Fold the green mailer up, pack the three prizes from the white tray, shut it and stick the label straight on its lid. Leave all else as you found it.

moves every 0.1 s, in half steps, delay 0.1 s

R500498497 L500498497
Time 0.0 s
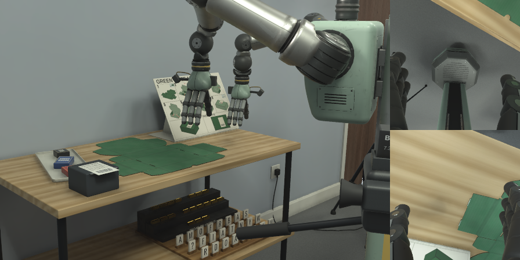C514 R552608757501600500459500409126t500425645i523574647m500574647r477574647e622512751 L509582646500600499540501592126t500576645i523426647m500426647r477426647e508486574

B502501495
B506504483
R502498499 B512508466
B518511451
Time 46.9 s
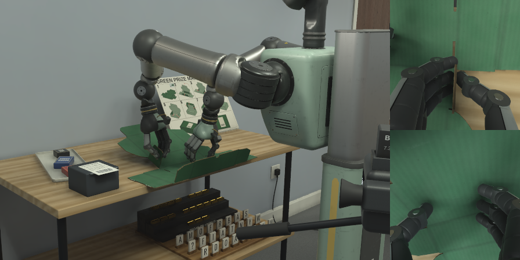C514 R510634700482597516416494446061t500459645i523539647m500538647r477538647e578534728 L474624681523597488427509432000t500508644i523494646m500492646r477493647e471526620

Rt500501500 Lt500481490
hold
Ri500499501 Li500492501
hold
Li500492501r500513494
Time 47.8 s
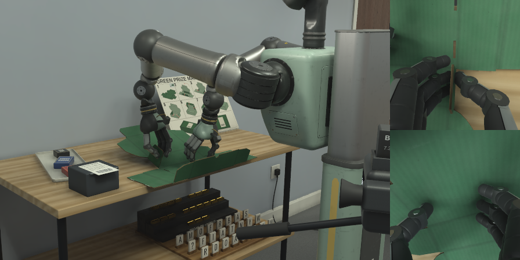C514 R510634700482597516416493446060t500460645i523540647m500538647r477538647e578534728 L474624681523597488427509433000t500506644i523484648m500491646r477493647e472526620

Rt500501500i500496500
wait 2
R506510500i500495500
R504514501t500502500
R504520501
R504526501i500494500 L501496499501500501500
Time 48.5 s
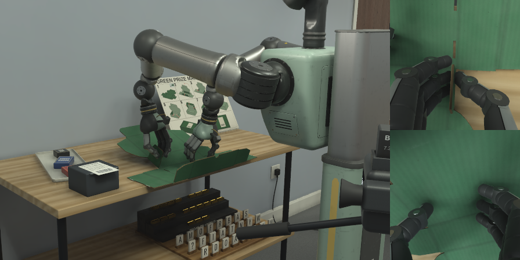C514 R510634701482597516415493447060t500460645i523540646m500538647r477538647e578535728 L473624681523597488427509433000t500506644i523487647m500491646r477493647e472526620

R506530503 L504498496506496506500
R506534503 L507500493512494511500
L513502490517492517500
Ri500493501 L517504485522492521500
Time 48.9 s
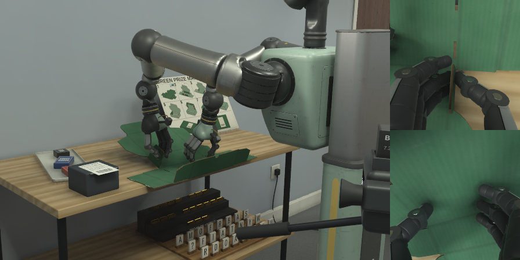C514 R510634701483597517415494447060t500460644i523540646m500538647r477538647e577535727 L474624680519598492427509432000t500506644i523487647m500491646r477492647e469526616

Ri500493502 L518506484523492522500
Rt500503501 L519506483522492521500
Ri500492502 L519508483522492521500e488498458
Rt500503502 L521510484520492522500
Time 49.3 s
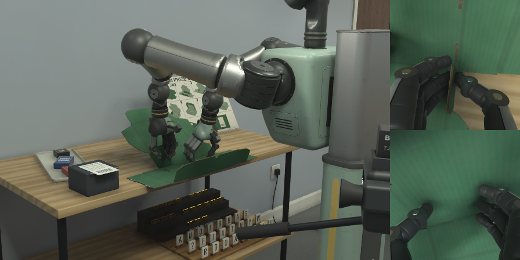C514 R510634701483597516415494447061t500459644i523540646m500538647r477538647e577535728 L477625678502599510429509430000t500506644i523487647m500491646r477492647e464525603

Rt500504502i500492502 L524512484519488521500
L525516485516482518500
Ri500492502 L522516488510480510500
L520514491503482503500
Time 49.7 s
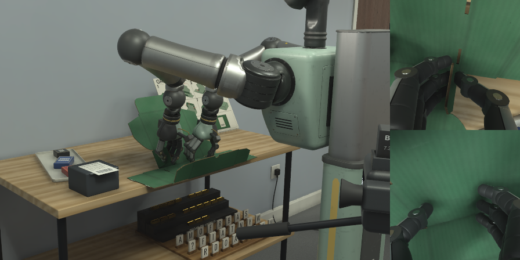C514 R510634700483597516415494447061t500459645i523539646m500538647r477538647e577535728 L480627676485596524434508425000t500506644i523487647m500491646r477492647e463525598

Ri500491501 L513510493
Rt500505501 L508506494497496497500
hold
hold
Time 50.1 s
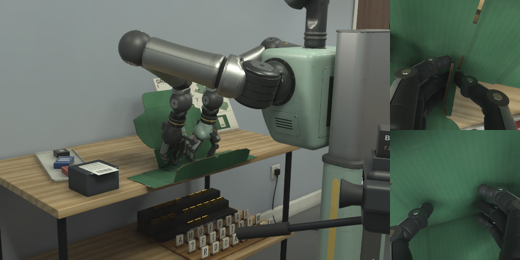C514 R510634700483597516415494447061t500459645i523539647m500538647r477538647e577535728 L482628676480595525440509421000t500506644i523487647m500491646r477492647e463526600

L508508494499490499500
L511514494499482499500
Ri500491501 L514518497499474499500
Rt500506500 L514522497500470500500e512506539
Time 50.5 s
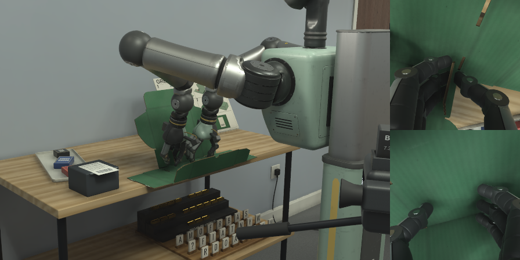C514 R510634700483597516415494447061t500459645i523539647m500538647r477538647e577535727 L482629676479595524445509417000t500506644i523487647m500491646r477491647e464527602

Ri500490501 L514524497499472501500
L511524497499478501500
L507524496
L503524494499494499500
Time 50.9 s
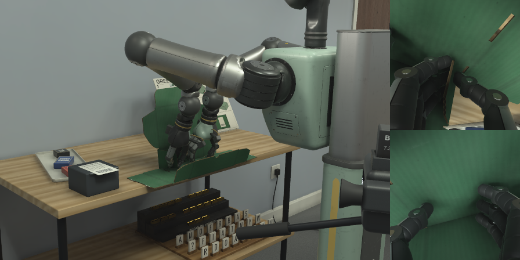C514 R510634701483597516416494447060t500460645i523539647m500538647r477538647e577535728 L485632677473594521461509408000t500505643i523487647m500490647r477491647e466528610

Ri500489500 L501526493i500501501
L501526493
Ri500488500 Li500500501
hold
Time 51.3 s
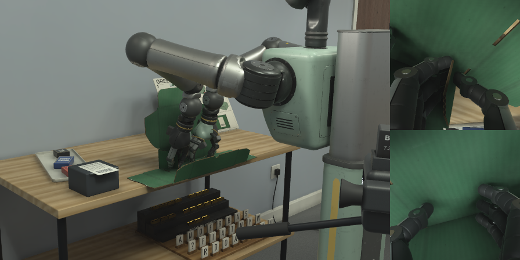C514 R510634701482597516416493447060t500460645i523540647m500538647r477538647e577535728 L485632677472593522463511408000t500505643i523488646m500490647r477491647e466528611

Rt500506500
Ri500488500
R506532503
R509516505
R513494507i500487500e506490503 L503526491
R517462511504498501500e516466504
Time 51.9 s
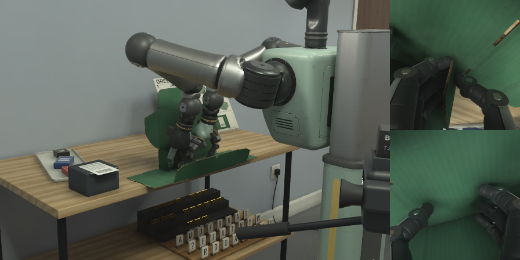C514 R511634701483597516416493447059t500461645i523539647m500538647r477538647e578535728 L485632677472594522463511408000t500505643i523488645m500490646r477492647e466528610

R516426515507496501500t500499500i500496499e523442502 L501526490
R517406519510496501500t500496500i500507500e528414494
R516400527510494501500i500510500e532408489
R518400531511492500500e539404482
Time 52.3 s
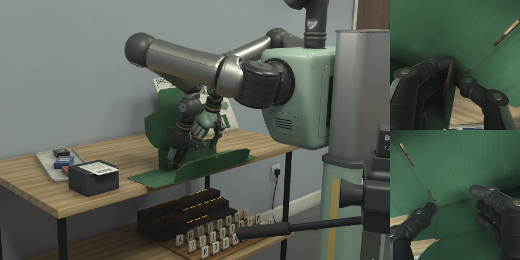C514 R514621704481596520417495445056t500464645i523530646m500538647r477538647e583523728 L485632677472594522463511408000t500505643i523488645m500490646r477492647e466528610

R515406534511492500500e539418482
R501424534510494501500e531448488
R485444539507496501500e515472493
R474470539
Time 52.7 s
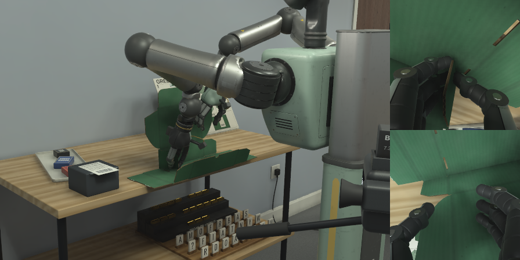C514 R516601712479594526420499440059t500461645i523537647m500538647r477538647e591506725 L485632677472594522463511408000t500505643i523488645m500490646r477492647e466528610

R468486536
R471494530
R476496525
R493498510
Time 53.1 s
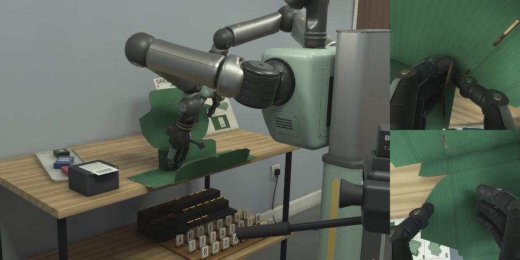C514 R511596719479594527420500439059t500461645i523537647m500538647r477538646e591506725 L485632677472594522463511408000t500504643i523488645m500490646r477491647e466528610

R513500495r500501500
R535502478
R550508468500498500500
R557520478499484507500
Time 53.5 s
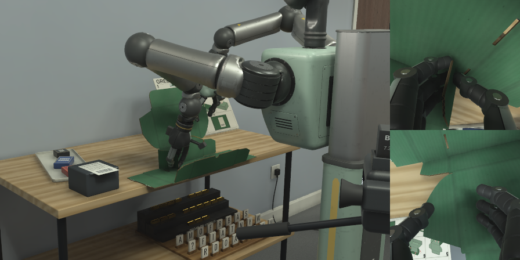C514 R513596718479594527420500439059t500461645i523538647m500538647r477538646e592505726 L485632677472594522463511408000t500504643i523488645m500490646r477492647e466528610

R558532494495468514500
R550544517491456521500 L503526491
R536550535491448527500
R529554542491446527500
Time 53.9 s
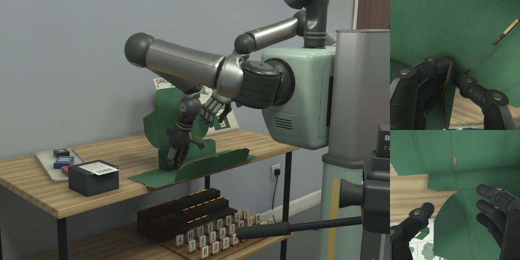C514 R524602717465592518436490424059t500461645i523538647m500538647r477538646e611512736 L485632677472594522463511408000t500504643i523488645m500490646r477492647e466528610

R528554543491444527500
R528552543491444527500
R526554545491444530500
R519554543492444528500
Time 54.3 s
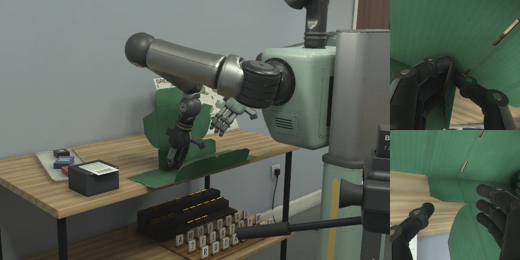C514 R531614725445583493474475407059t500461645i523538647m500538647r477538646e641532744 L485632677472594522463511408000t500504643i523488645m500490646r477492647e466528610

R509554539494448527500
R489542523496464518500
R475530509499480510500e466512509
R480514500500492506500e472502503
